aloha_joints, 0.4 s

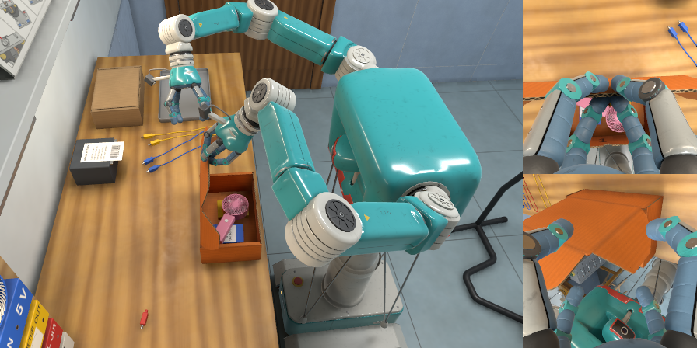R joints 101 52 -73 72 -45 78 3, 530 -106 244, -8 62 -78, -79 -52 -34, 83, tips 0 -49 123, 49 0 123, 0 48 123, -48 0 123. L joints 114 48 -70 108 -99 86 38, 488 64 274, 62 -9 -78, 50 -72 49, 7, tips 0 11 124, 11 0 123, 0 -9 123, -8 0 124. Torso joints 376. Base. Camera 474 725 958, -11 -65 -75, -99 12 3
[1.983, 0.836, -1.228, 1.878, -1.727, 1.503, 0.668, 0.05, 0.000, 0.011, 0.124, 0.011, 0.000, 0.123, 0.000, -0.009, 0.123, -0.008, 0.000, 0.124, 1.762, 0.915, -1.268, 1.258, -0.790, 1.370, 0.056, 0.66, 0.000, -0.049, 0.123, 0.049, 0.000, 0.123, 0.000, 0.048, 0.123, -0.048, 0.000, 0.123, 0.376, 0.000, 0.000, 0.000]

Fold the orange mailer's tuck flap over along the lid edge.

[1.984, 0.848, -1.343, 2.195, -2.087, 1.522, 0.982, 0.00, 0.000, 0.002, 0.120, 0.002, 0.000, 0.119, 0.000, -0.001, 0.118, 0.002, 0.000, 0.118, 1.760, 0.910, -1.270, 1.248, -0.791, 1.372, 0.052, 0.66, 0.000, -0.049, 0.123, 0.049, 0.000, 0.123, 0.000, 0.048, 0.123, -0.048, 0.000, 0.123, 0.377, 0.000, 0.000, 0.000]
